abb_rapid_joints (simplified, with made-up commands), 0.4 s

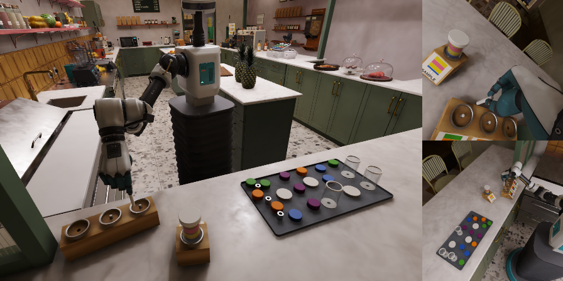R joints 35 44 87 37 -86 8, 538 -516 180, 0 0 -100, 98 -20 0, 0, tips 15 37 124, 17 55 125, 7 45 62, -10 43 56, -22 41 51. Torso joints 429. Base. Camera 1051 -531 580, -77 42 -48, 49 87 -2
MoveAbsJ [35.5,44.0,87.1,36.8,-86.3,7.6], v10, fine, tool0;
g_MoveTo 0.0;
Set_thumb [14.9,36.9,123.7];
Set_index [16.6,55.5,125.2];
Set_middle [6.6,45.4,62.5];
Set_ring [-10.1,43.0,56.0];
Set_little [-21.9,41.4,51.0];
Set_torso [428.9];
Set_base [0.0,0.0,0.0];

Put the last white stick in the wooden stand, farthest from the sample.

MoveAbsJ [36.3,51.7,75.2,38.7,-79.3,8.7], v300, fine, tool0;
Set_thumb [17.0,45.7,121.4];
Set_index [17.9,46.4,122.1];
Set_middle [6.6,45.4,62.4];
Set_ring [-10.2,43.2,55.8];
Set_little [-21.4,41.1,51.4];
Set_base [0.0,-0.1,0.0];
